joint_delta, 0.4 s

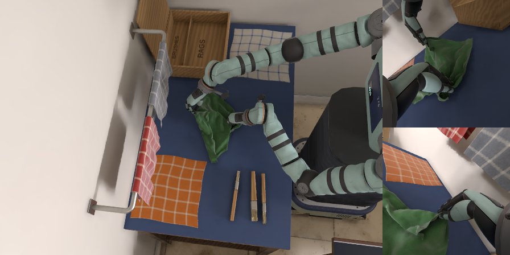R joints 68 12 -25 43 63 -58 9, 695 -23 84, 6 19 -98, 86 50 15, 0, tips 14 36 105, 22 42 105, 3 39 106. L joints 45 9 -43 86 32 -93 92, 531 -23 14, 1 -17 -98, -100 -9 0, 0, tips 12 -33 106, 20 -42 105, 4 -40 105. Torso joints 237. Base. Camera 519 560 1364, 13 -37 -92, -99 -12 -9

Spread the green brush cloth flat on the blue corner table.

R483503505502498552458501t502522490i494486493m501492495 L522525478540551453545501t503471488i496515493m501508496 B500500500
